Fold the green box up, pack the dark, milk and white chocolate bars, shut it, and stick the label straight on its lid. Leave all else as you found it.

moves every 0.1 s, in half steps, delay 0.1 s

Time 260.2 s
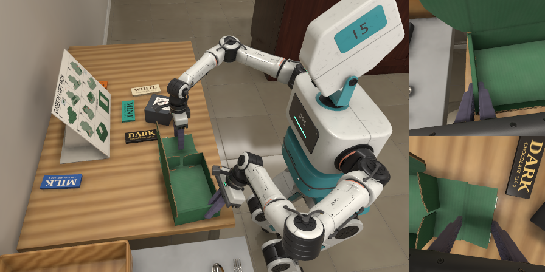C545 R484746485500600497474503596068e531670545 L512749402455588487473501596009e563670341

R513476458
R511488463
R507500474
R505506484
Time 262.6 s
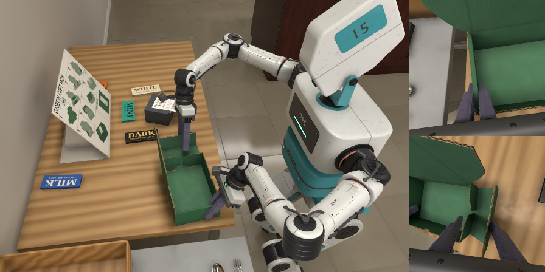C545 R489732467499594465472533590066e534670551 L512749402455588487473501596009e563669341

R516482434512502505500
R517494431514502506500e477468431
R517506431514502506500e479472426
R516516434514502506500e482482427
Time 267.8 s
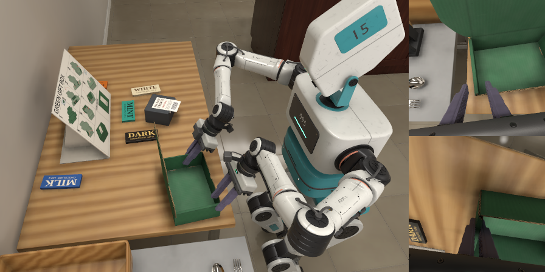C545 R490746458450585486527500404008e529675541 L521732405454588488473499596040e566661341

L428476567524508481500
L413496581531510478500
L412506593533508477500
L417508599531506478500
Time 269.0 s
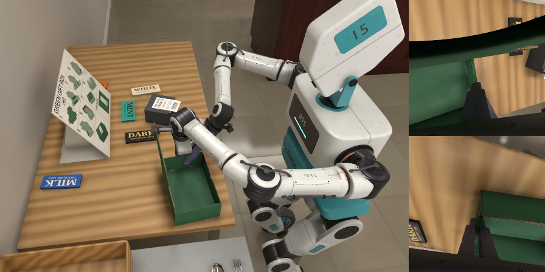C545 R490746458450585486527500404008e529676541 L485730456491594533475466591000e544673382

hold
hold
hold
hold
L498502501
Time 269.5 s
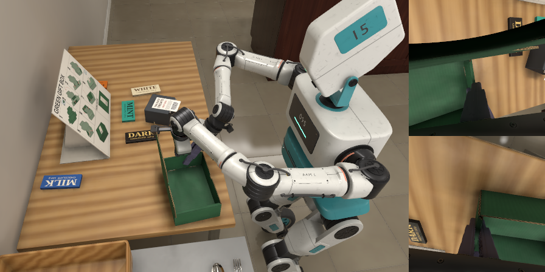C545 R490746458450586486527500404008e529676541 L484731457491594533475466591000e544673383

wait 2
L499514498
L498526496
R499518507 L498536496
R499520507 L499538498
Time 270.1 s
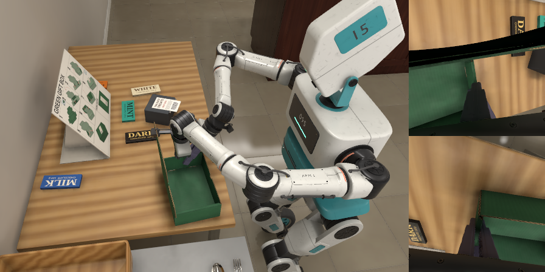C545 R490746458450586486527500404008e529676541 L484734456491594533475466591000e544675382

R498522510 L498546496
R498524510502502495510 L500554496
R498522510503502496504 L500554496
R498518510503500496500
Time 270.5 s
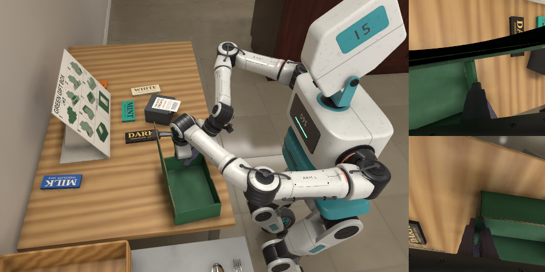C545 R490747458450586485527499404009e529676542 L484735456490593535475463590000e544676381

R498516510
hold
hold
hold
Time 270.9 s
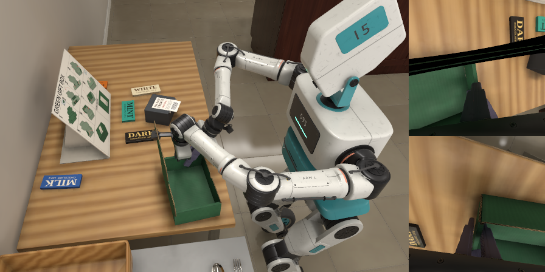C545 R491748459452586486527500404014e529677542 L484735456490593536475463589000e544677381

hold
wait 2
R493502504500502500530 L503532496
L508514498
L514484497
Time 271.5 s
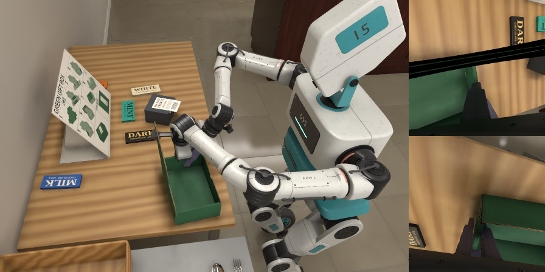C545 R491748459452586486527500404014e529677542 L484735456490593535475463590000e544677381

L524458490
L530450461
R502494499 L537466430e521476420
R510474502 L534480429e524482423
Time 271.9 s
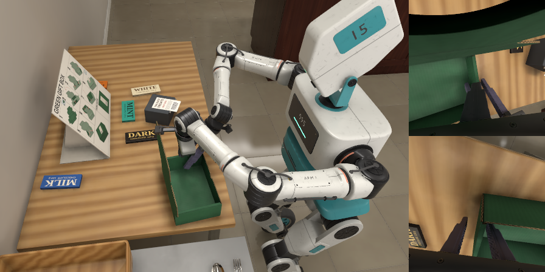C545 R490749460451586486527500404044e529677542 L489729453491594533475466591000e546672375

R521444505 L527488446
R531414509e511450513 L515496472
R534400514499508498500 L505500491
R511428532488540495500
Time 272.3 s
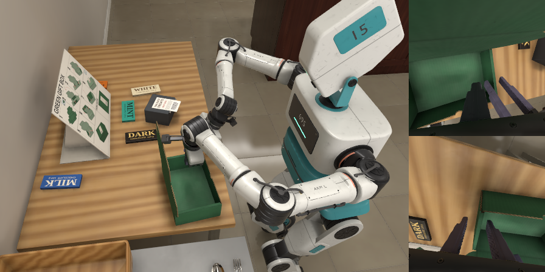C545 R494737461451586486527500404044e531670545 L495726441490594533475466591000e550670362

R484466548476574492500
R462488554471590487500
R457498553471592486534
R451502549469592486500
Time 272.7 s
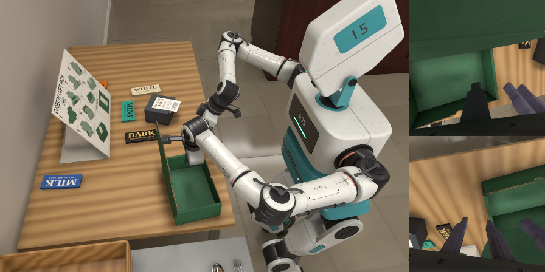C545 R493726470452588496480485403044e533667547 L495726441491594533475466591000e550670362

R447502546469592486500e499504498
R443504544467592487500
R441504538465592488500
R439508535464590491500
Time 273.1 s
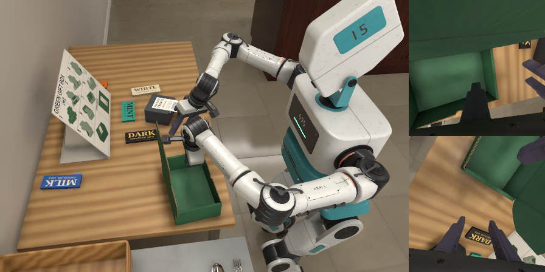C545 R481726480463593504421471446066e533669547 L495726441491594533475466591000e550670362

R436510529463590494500
R435514527464590495500
R435516527465590497500
R438516528465592502500
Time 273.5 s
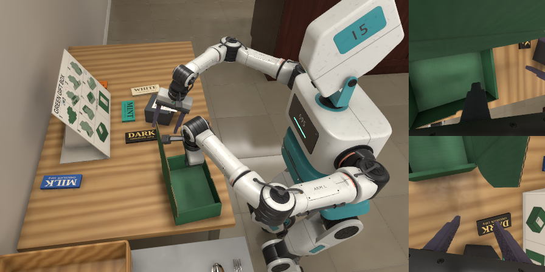C545 R467729487472596500406472518078e532673546 L495726441491594533475466591000e550670362

R439518530465592502500 L500500500
R443520533467592501500
R448520535470590499500e497510495
R461516533475574499500e499502498
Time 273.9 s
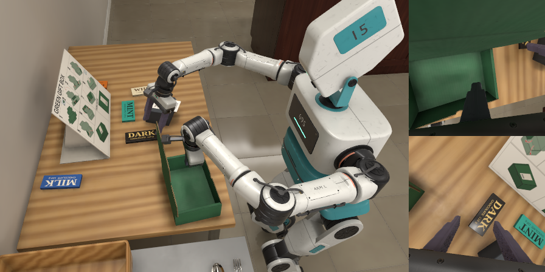C545 R454733494471596495442487580078e531677545 L495726441491594533475466591000e550670362

R471510528482554500500e496504497
R486506516491530500500
R495500503
R500500500
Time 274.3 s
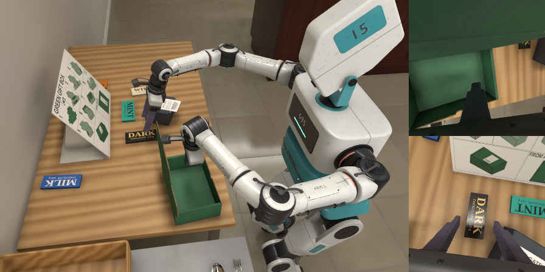C545 R447735500470595494481500598078e530678544 L495725441491594533475466591000e550669362

hold
R500500500500500500500
hold
hold
L502498499
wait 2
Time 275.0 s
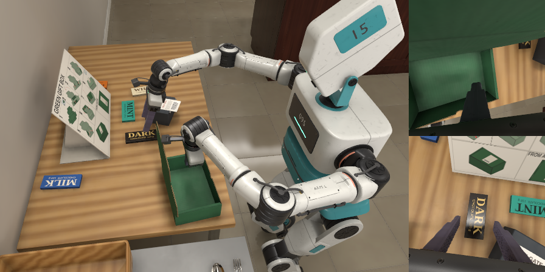C545 R447735500470595494481500598078e530678544 L495726441491594533475466591000e550669362

hold
R496518500
R489536501500498500500
R483550502500496500500
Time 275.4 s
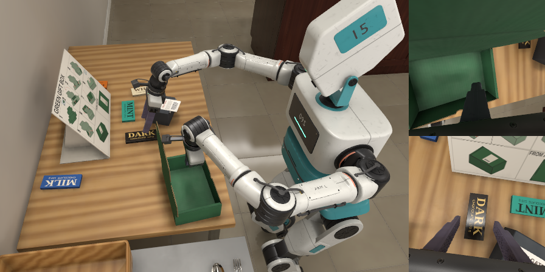C545 R447738500470595494481500598078e530678544 L495725441491594533475466591000e550669362

R480554501500496500500
R484550499
R486542498
R488532499
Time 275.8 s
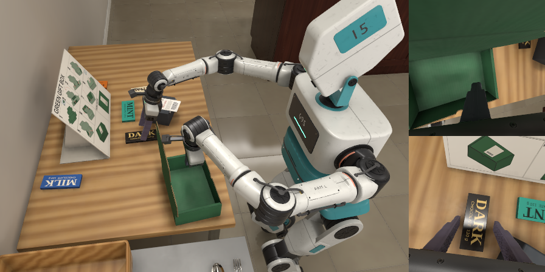C545 R443749500471595494479500598078e529683541 L495725441491594533475466591000e550669362

R493524499501500502475
R497512499
hold
hold
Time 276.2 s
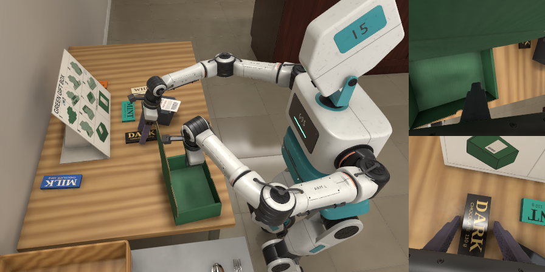C545 R442753499470595494479499598075e528686539 L495725441491594533475466591000e550669362

hold
hold
hold
R500500500500500500494
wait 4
R500498500 L503500496
R500476500 L523500480
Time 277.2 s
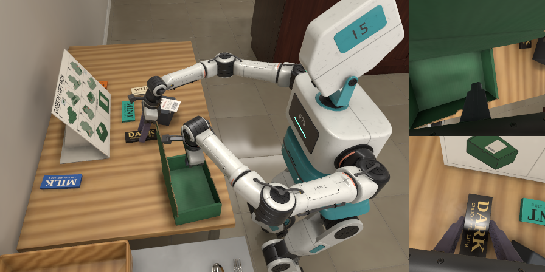C545 R442753500470595494479499598058e528686539 L495725441491594533475466591000e550669362

R500448500 L548498461
R503418496500496500500 L574496439
R512402492500490500500 L593498423
R543406479500468500500 L601498416
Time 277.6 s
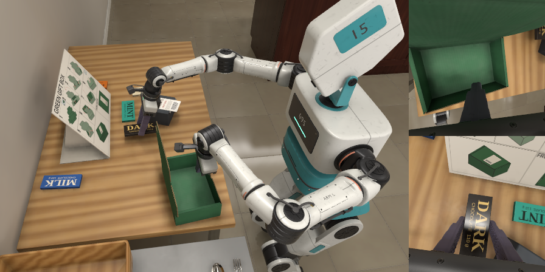C545 R442740499470595493477499597058e528681540 L507725430490594533475466591000e556669351

R579424465502448499500 L603498415
R605458455502438499500 L604500417
R617486444499436498500 L600500419
R618502432499436498500 L583500432
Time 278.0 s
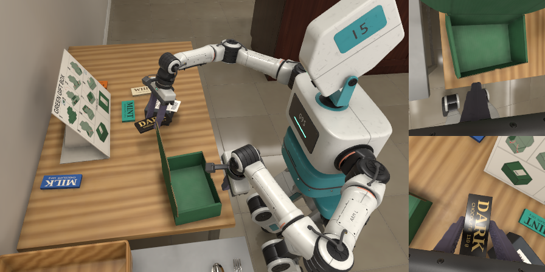C545 R460726491474595483441498581058e533676549 L530725412490594533475465590000e575671330

R611502418501436497500 L562500449
R591502399501436497500 L534500474
R572502384499436498500e472498453 L511502490
R559504375500436500500e464496433 Le502494499
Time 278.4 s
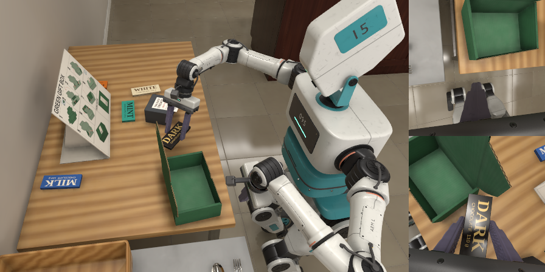C545 R480726475483595475413498550058e534677552 L541725403490594533475465590000e591673321

R552502371500436500500
R550502371500436500500
R546506377498440501500
R539508398498450501500
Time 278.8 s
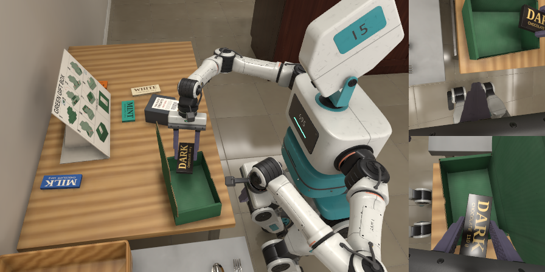C545 R493727443499595470400498497058e526677533 L541725403491594533475466591000e591672321

R528506426498464501500
R515504459498480501500
hold
hold
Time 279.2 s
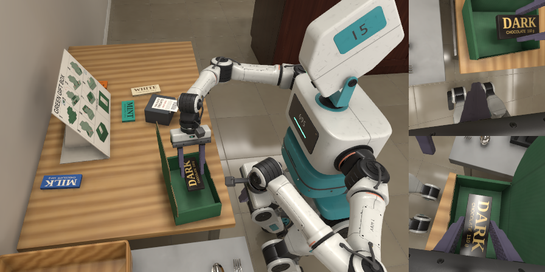C545 R499728429505595470404497474058e523678518 L541725403491594533475466591000e591672321

hold
R500520500
R501546502
R501570502500498500500
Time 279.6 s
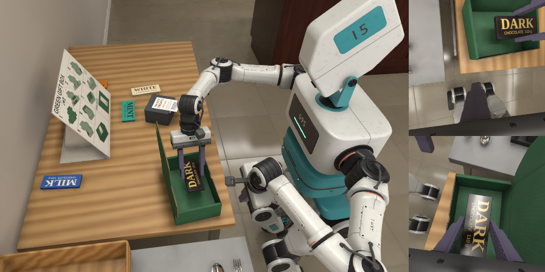C545 R499732430505595470403497474058e523679518 L541725403491594533475466591000e591672321

R501580502
R501570502
R501554502
R500538500
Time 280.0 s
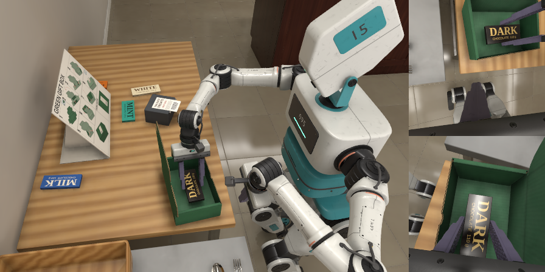C545 R499747430506595470404497473058e523687520 L541725403491594533475466591000e591672321

R500528500500500500516
R500512500
hold
R500502500
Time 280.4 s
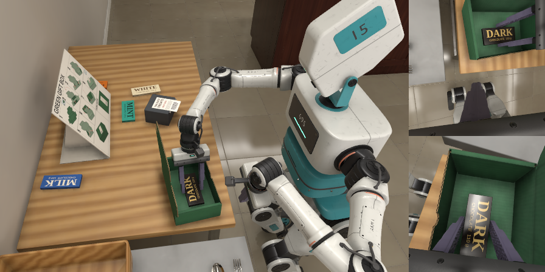C545 R499752430506595470404497473059e524690520 L541725403491594533475466591000e591672321

R500498500
R500474500
R502446499
R503420501
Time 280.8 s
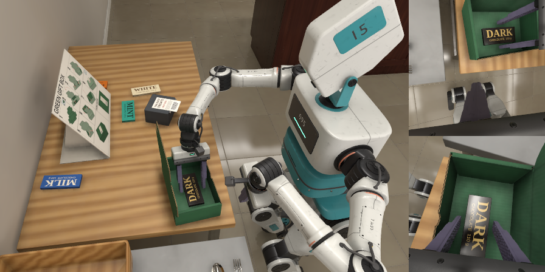C545 R499748430506595470404497473074e524689520 L541725403491594533475466591000e591672321

R502404508500502500500
R486410540495514498500
R472430574492528497500
R462448599489536496500
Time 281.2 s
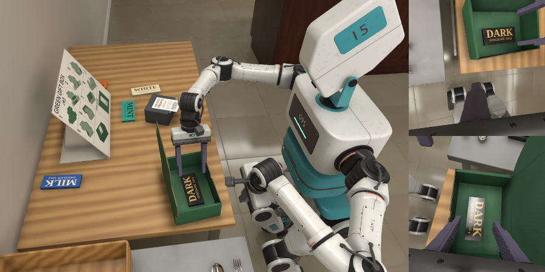C545 R497730436504594467402497481074e524680524 L541725403491594533475466591000e591672321

R458456610487540497500e534490606
R457460615488540499500e545490605
R455462616488540499500e548490592
R457462615487542500500
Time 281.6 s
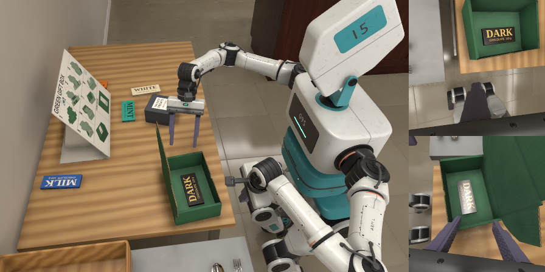C545 R488720460493591459401497511074e531678546 L541725403491594533475466591000e591672321

R456460613487542502500
R457462615489542501500
R457462611490540503500 L500500500
R463468592490532503500
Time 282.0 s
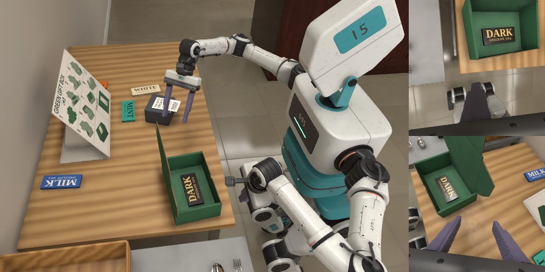C545 R478711486478586455409499542074e543677563 L541725403491594533475466591000e591672321

R473476567493524504500
R486488536498514501500
R496496511
hold
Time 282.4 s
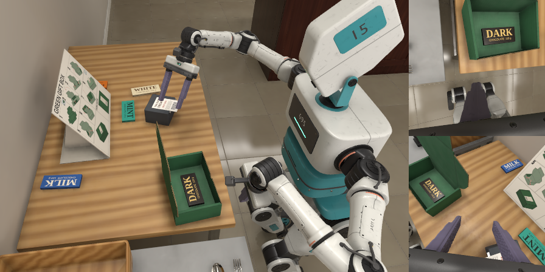C545 R474706498470584455417500556074e550677570 L541725403491594533475466591000e591672321

hold
B500500499
B500500493
B500500483
B500500470
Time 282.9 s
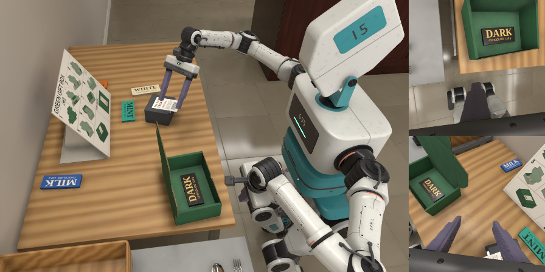C545 R474706499470584456417500556074e551677570 L540725403491594533476466591000e590672321

R499500503 L499500503 B500500458
R500500504 B500500448
L499500503500502500500 B500500440
B500500433
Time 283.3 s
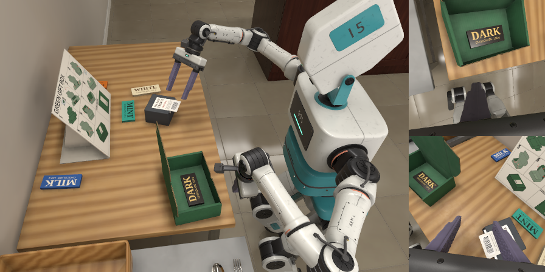C545 R481706517465584460425500566074e566677578 L535725414495594534487466593000e574672326

B500500428
B500500425
R503500501 B500500425
B500500427
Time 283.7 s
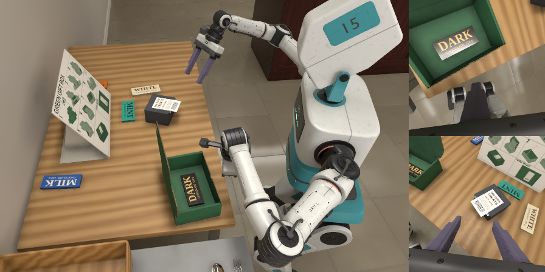C545 R498707547457584468441500581074e595677588 L528725434503594534508466594000e547672340

R500500500 B500500430
B500500436
B500500444
R499500498 L499500498 B500500453
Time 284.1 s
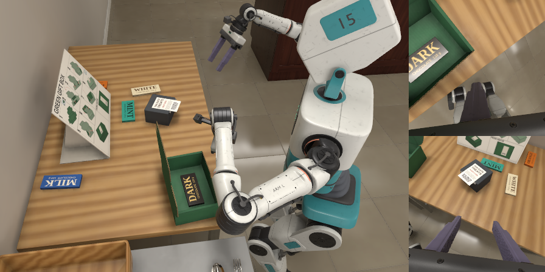C545 R519706569451584477457500590074e624677591 L527725453510594533526466590000e524672359

B500500463
B500500475
R497500499 B500500488
R496500497500500500500 L501500497500498500500 B501500499
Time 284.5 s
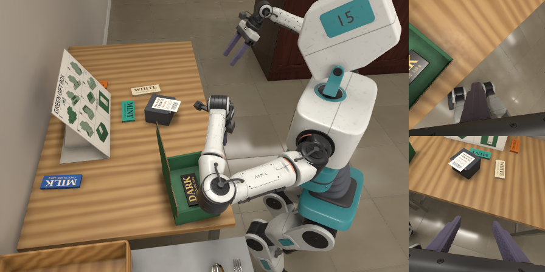C545 R536707583448584484470500596074e640677590 L527725466514594531538466586000e514672371

B502500509
B504500518
B506500526
R497500499 L497500499 B508500533
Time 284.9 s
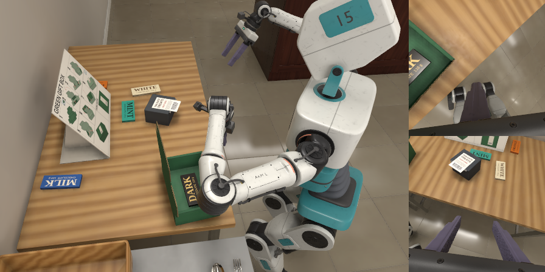C545 R532706581449584483468500595074e636677590 L527725464513594531536466587000e515672369

B510500541
B512501549
B513501555
R499500498 B514501561
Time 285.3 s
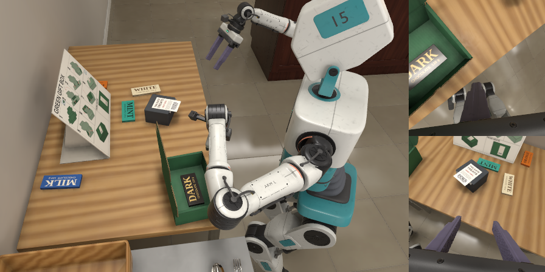C545 R513706570451584477457500590074e615677593 L522725454509594533525466591000e523672358

R499500498 L502500499 B516501566
B517501571
B518501575
B519501578
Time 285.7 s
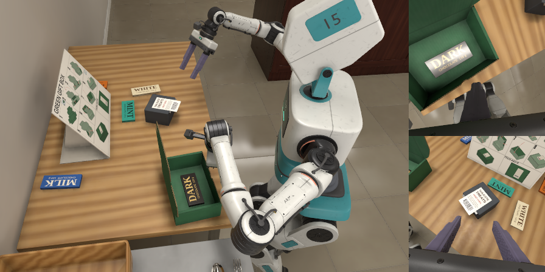C545 R485707548457584467440500580074e581677591 L517725437502594534506466594000e538672342

B519501579
B519502580
B519502581
B519501580
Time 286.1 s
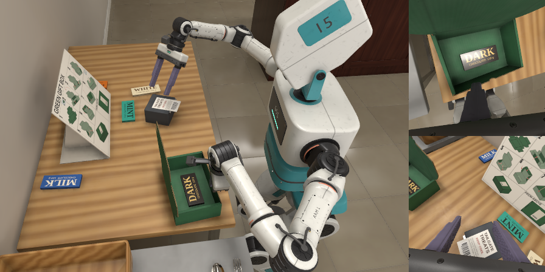C545 R458707515466584458422500563074e541677580 L517725415494594533483466593000e559672328

B519501579
R500500500 L500500500 B518501576
B517501573
B516501568
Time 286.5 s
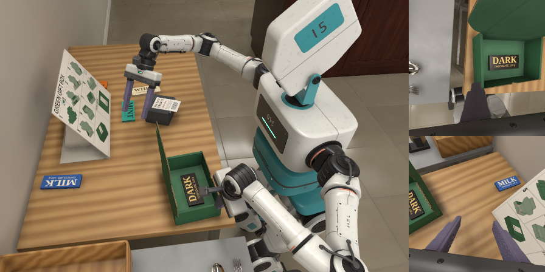C545 R442707481476584452410500545074e505677559 L521725396487594531464466587000e584672320

B516501563
B514501558
R501500502 B512501552
B511501545
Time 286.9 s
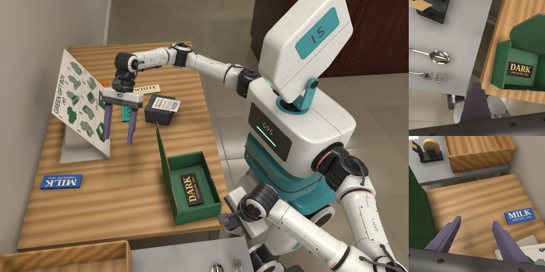C545 R433707443488584448403500523074e480677537 L529725377480594528445466576000e605672317

B509500537
R498500501 L498500501 B507500529
R499500503 B505500521
B503500512
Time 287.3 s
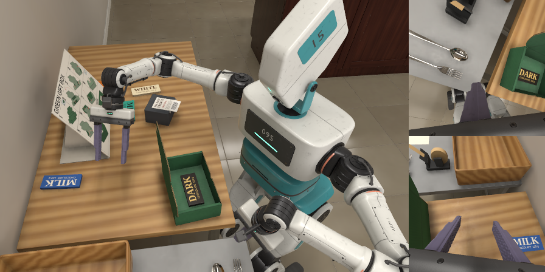C545 R432707422494584447401500512074e467677521 L535725368477594525436466569000e617672318

R499500503 L498500501
hold
hold
hold
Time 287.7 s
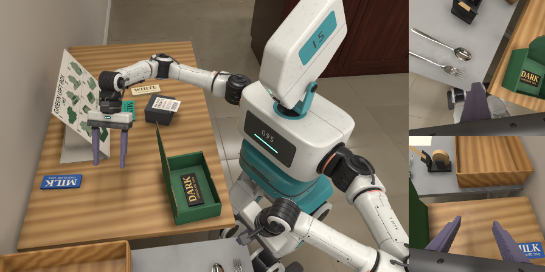C545 R432707419495584446400500510074e465677518 L536725367477594525435466568000e619672318

R496502502500504500504
R478516509500520500500
R453534519500542500500
R428550527500564500500
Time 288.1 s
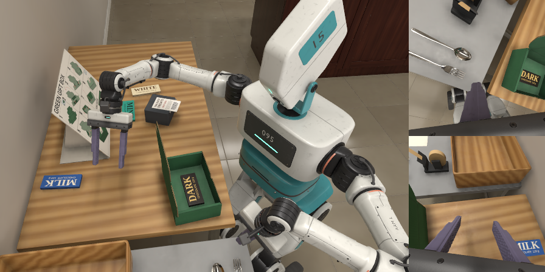C545 R430708420491584447401500516074e466677519 L536725367477594525435466568000e619672318

R410562534500580500500
R402566537500586500500
R403566539499588503500
R401566540499588503500
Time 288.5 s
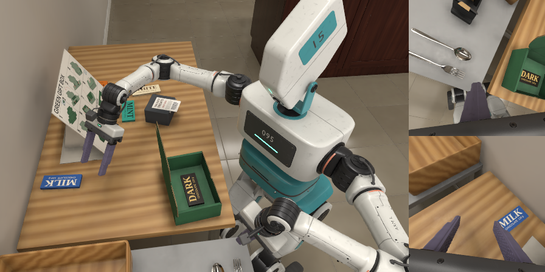C545 R412721427465584460425501566078e466680520 L536725367477594525435466568000e619672318

R402562537501586502500
R419550531501572502500
R440536523501554502500e487504446
R470520515501530502500
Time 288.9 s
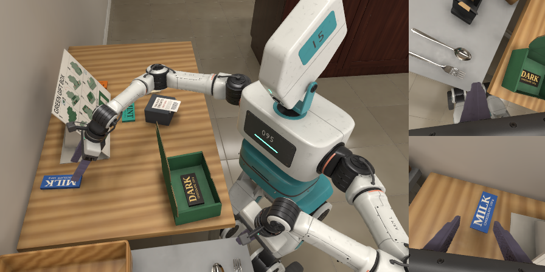C545 R392734435447584487477500597078e463684509 L536725367477594524435466568000e619672318

R491504504
hold
R499500498500500500500
R499500498
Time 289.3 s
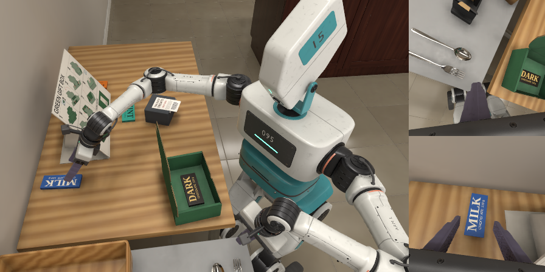C545 R388736437446584495490500600078e462684505 L536725367477594524435466568000e619672318

hold
R498502501
R488514499
R477528498500502500500
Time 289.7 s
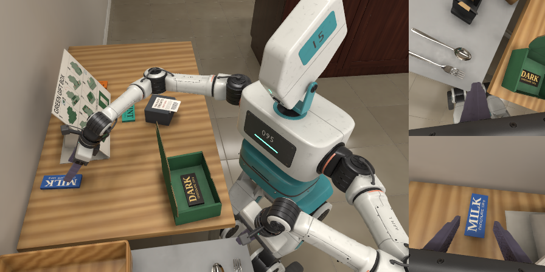C545 R387737436446584495490500600078e462684505 L536725367477594525435466568000e619672318

R467542496
R462548496500502500500
R465544497
R472536498
